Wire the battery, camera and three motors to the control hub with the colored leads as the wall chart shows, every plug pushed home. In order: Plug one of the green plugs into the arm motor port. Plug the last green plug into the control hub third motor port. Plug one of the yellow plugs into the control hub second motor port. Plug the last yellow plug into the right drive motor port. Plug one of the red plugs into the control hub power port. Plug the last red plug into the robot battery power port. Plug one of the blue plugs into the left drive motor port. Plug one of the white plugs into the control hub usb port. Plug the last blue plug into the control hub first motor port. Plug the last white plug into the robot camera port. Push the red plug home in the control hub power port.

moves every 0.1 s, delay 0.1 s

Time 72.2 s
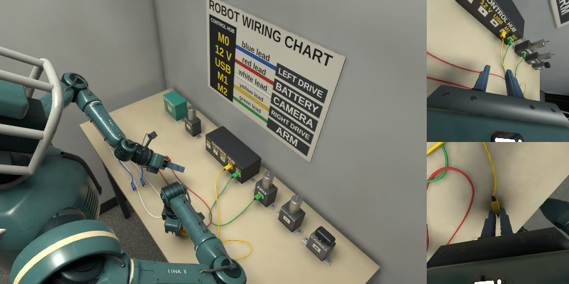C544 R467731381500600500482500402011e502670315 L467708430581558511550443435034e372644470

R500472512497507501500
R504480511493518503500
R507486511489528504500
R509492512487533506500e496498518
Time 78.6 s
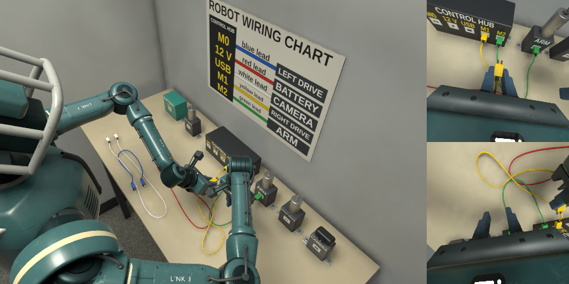C544 R515706385499600501440499580034e508659310 L497713418556571543561500420017e423638445

R500500500
hold
R500500501500500500500 B500499500
B500496500
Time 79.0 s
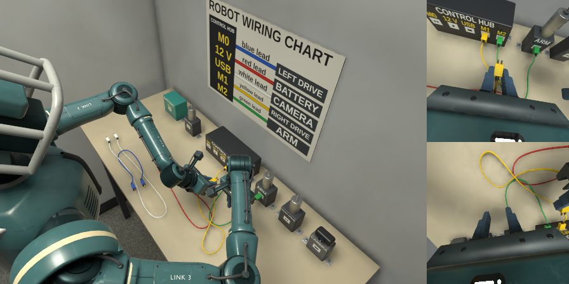C544 R515706385500600500439500579034e509658310 L496713418556571543561500420017e423638445

R500500500 B500491500
B500486500
B500481500
B500477500
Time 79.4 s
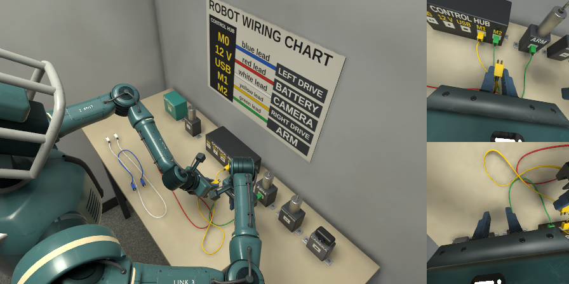C544 R517706383500600500439500579034e510658308 L498713416556571543561500420017e425638443

B500472499
B499469499
B499466499
B500464500
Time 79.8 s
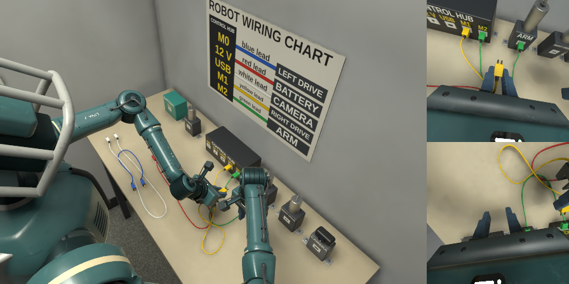C544 R524706374500600500439500580034e517658299 L505713407556571542560500420017e432638434

B500462500
B500462500
B500461499
B500461499
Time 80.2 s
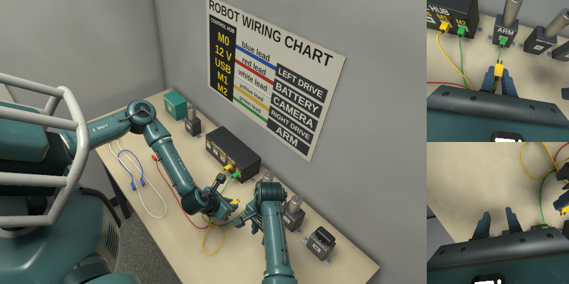C544 R534706360500600500439500580034e526658287 L516713393556571543560500420017e441638422

B499462500
B499463500
B500466500
B500469499
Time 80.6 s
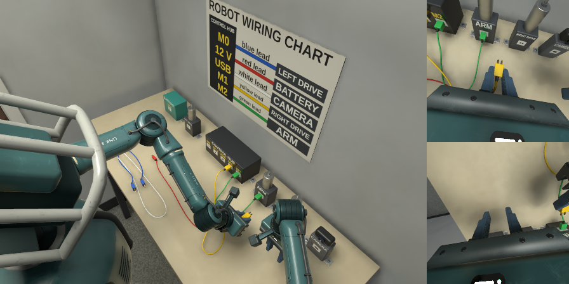C544 R543706347500600500440500580034e536658274 L525713380556571542560500420017e451638409

L500500500 B500472499
B500475500
B500479500
B500484500
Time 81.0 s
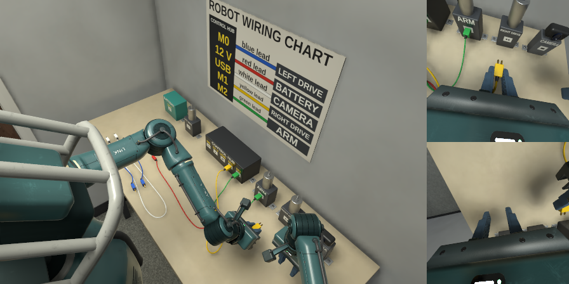C544 R550706338500600500440500580034e543658264 L532713370556571542560500420017e459638399

B500489500
B500494500
hold
hold
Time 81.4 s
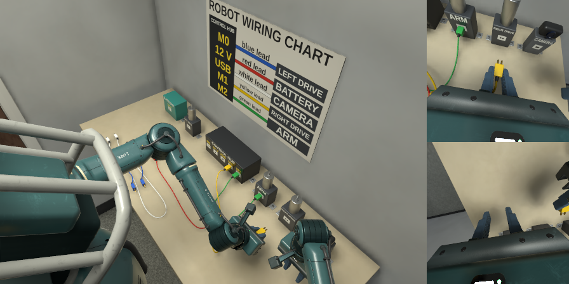C544 R553706334500600500440500580034e546658260 L535713367556571542560500420017e462638395

hold
L513505510
L526511519
L530515522
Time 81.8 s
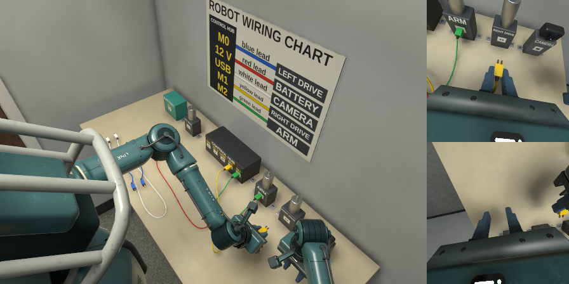C544 R553706334500600500440500580034e546658260 L536713369557571542560500420017e462639395

L527516519500500500500
L523517516
L519518513
L516519510
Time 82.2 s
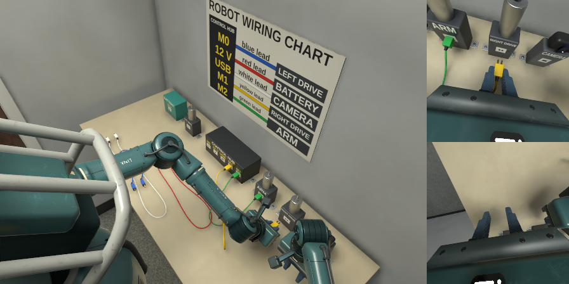C544 R553706334500600500440500580034e546658260 L548721378556571543561500420017e464644392

L514518509
L508512505
hold
hold
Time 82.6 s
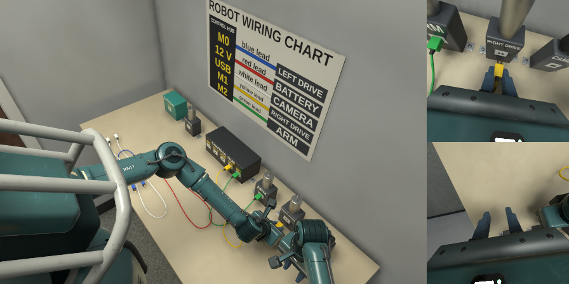C544 R553706334500600500440500580034e546658260 L553727381556571543561500420017e466649388

hold
hold
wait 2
L502500501
L505500503
